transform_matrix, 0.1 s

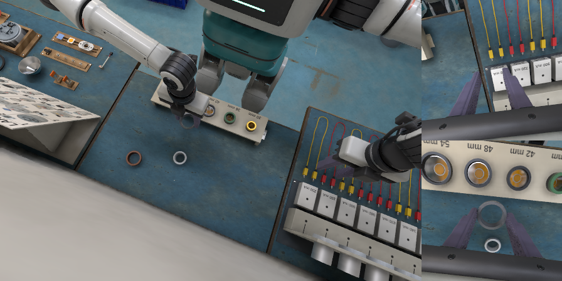R 387 -57 84, 1 1 -100, 0 100 1, 57. L 381 385 163, 0 0 -100, 1 100 0, 43. Base. Camera 600 97 720, -27 -8 -96, -41 91 4
right matrix: -1.000 0.004 0.010 0.387 0.004 1.000 0.008 -0.057 -0.010 0.008 -1.000 0.084; gripper: 0.057
left matrix: -1.000 0.010 0.000 0.381 0.010 1.000 -0.001 0.385 0.000 -0.001 -1.000 0.163; gripper: 0.043
base: 0.000 0.000 0.000

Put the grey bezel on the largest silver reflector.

right matrix: -1.000 0.004 0.001 0.360 0.004 1.000 -0.001 -0.104 -0.001 -0.001 -1.000 0.086; gripper: 0.047
left matrix: -1.000 0.010 0.000 0.381 0.010 1.000 0.000 0.385 0.000 0.000 -1.000 0.163
